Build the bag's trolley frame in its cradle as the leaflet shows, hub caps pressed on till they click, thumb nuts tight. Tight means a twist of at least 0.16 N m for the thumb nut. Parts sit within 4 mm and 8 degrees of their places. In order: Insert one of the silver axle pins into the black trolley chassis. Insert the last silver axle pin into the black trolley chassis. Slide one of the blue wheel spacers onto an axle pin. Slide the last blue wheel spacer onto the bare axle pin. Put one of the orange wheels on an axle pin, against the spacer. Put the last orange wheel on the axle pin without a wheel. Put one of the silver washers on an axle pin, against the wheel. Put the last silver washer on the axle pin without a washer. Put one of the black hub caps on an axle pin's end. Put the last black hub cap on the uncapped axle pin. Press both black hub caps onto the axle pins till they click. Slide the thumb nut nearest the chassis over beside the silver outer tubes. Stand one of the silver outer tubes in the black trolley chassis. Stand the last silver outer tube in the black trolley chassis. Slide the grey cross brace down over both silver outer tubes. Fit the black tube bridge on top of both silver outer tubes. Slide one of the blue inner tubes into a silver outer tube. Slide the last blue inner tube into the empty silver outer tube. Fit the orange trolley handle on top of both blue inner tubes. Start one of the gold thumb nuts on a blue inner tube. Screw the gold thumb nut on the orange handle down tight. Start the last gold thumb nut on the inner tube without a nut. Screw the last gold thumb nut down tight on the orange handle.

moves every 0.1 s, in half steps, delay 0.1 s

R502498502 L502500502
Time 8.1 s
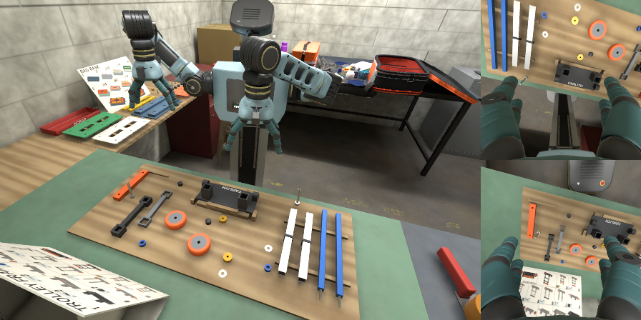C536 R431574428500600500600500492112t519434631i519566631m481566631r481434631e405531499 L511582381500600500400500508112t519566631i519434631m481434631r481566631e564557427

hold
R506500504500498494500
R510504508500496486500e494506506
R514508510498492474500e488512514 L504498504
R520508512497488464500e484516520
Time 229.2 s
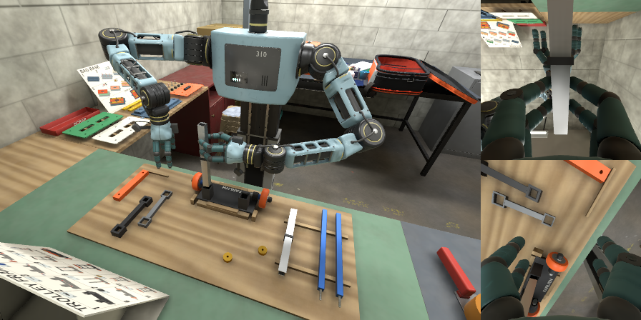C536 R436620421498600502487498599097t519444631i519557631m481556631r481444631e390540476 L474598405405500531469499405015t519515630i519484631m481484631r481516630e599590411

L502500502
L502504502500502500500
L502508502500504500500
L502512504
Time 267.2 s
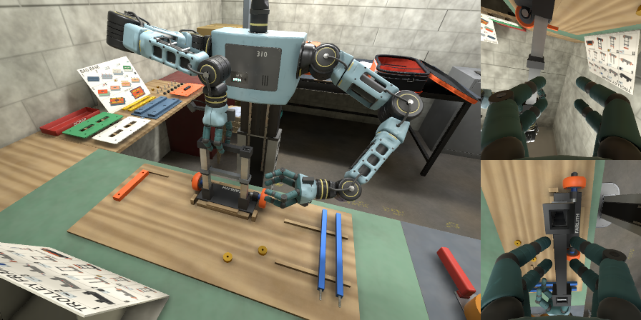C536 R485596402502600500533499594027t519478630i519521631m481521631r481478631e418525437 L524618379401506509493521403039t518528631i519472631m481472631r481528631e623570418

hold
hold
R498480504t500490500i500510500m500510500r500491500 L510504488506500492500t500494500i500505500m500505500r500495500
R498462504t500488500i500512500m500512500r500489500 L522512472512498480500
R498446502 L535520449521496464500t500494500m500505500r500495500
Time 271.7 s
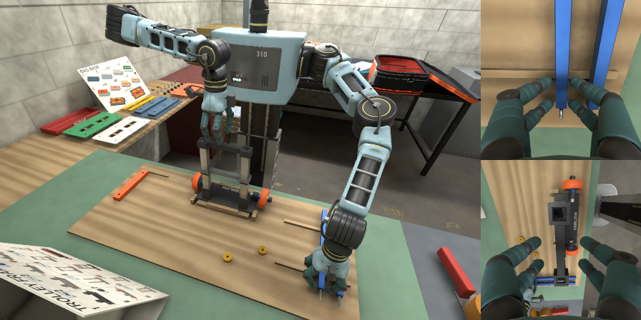C536 R485586402502600500533499594051t519466631i519534631m481534631r481467631e418522439 L558656329500600500595500469021t518518631i519481631m481482631r481518631e588565390

Lt500495500i500504500m500505500r500495500
Lt500499500i500504500m500499500r500499500
Lt500497498i500505498m500505498r500495498
Lt500489495i500516493m500518492r500483492
Lt500481491i500526486m500528485r500472485
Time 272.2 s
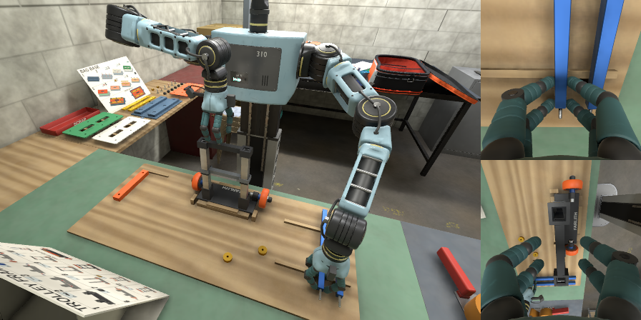C536 R485586402502600500533499594051t519466631i519534631m481534631r481467631e418522439 L558656329500600500595500469013t518515631i519485631m481485631r481514631e588565390

Lt500480490i500529483m500530482r500470482
Lm500530483r500471483
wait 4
L502498502
hold
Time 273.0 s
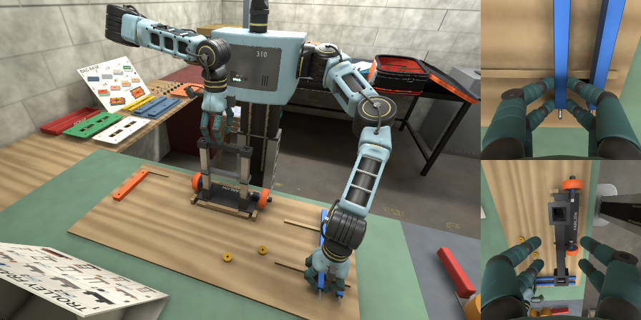C536 R485586402502600500533499594051t519466631i519534631m481534631r481467631e418522439 L558656329500600500595500469010t518513630i519487630m481487630r481512630e588565390

hold
hold
R498476502 L500476504
R498452502e502480508 L500452504
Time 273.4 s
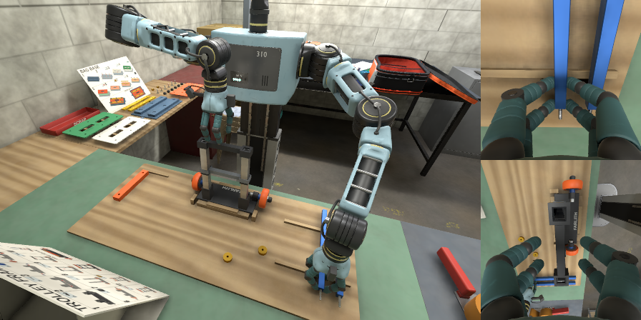C536 R485586402502600500533499594051t519466631i519534631m481534631r481467631e418522439 L559656329500600500595500469010t518513630i519487630m481487630r481512630e589565390

R500432504e502472512 L500416502e528452498
R500430506e504472512 L498396504
R500450504 L498394504
R498474502 L498412504
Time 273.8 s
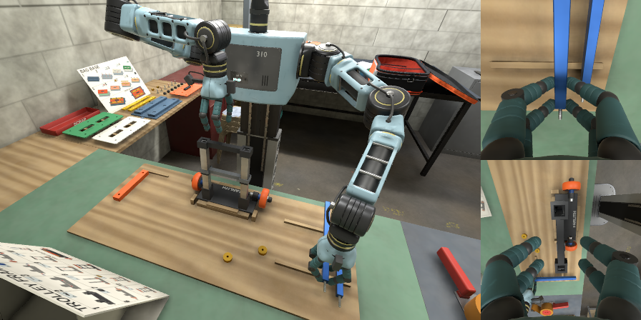C536 R485574402502600500534499594051t519466631i519534631m481534631r481467631e418517441 L559640329500600499595500469010t518513630i519487630m481487630r481512630e595556391

R498492502 L498444504
L498472502
hold
hold
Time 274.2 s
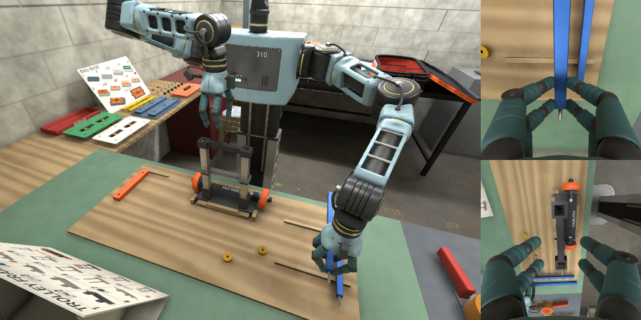C536 R485573402502600501533499594051t519466631i519534631m481534631r481467631e418517441 L559634329500600500595500469010t518513630i519487630m481487630r481512630e597553391

hold
B499500499
B491499492
B476498478
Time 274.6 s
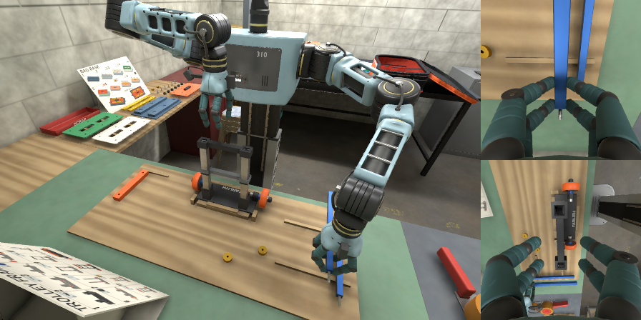C536 R485573402502600501534499594051t519466631i519534631m481534631r481467631e418517441 L558634329500600500595500469010t518513630i519487630m481487630r481512630e597553391

B460496463
L500488516 B450496453
B446496450
Lt500482492i500529483 B448496453
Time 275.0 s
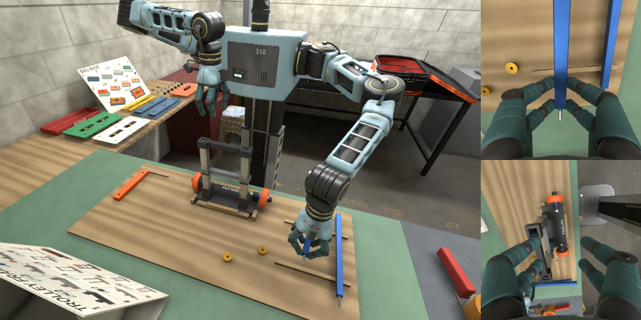C536 R480573423502600500544499590051t519466631i519534631m481534631r481467631e418516465 L544633343500600500591500459010t518513630i519487630m481487630r481512630e592553398

L502504496502500500500 B458496462
B473497475
hold
hold
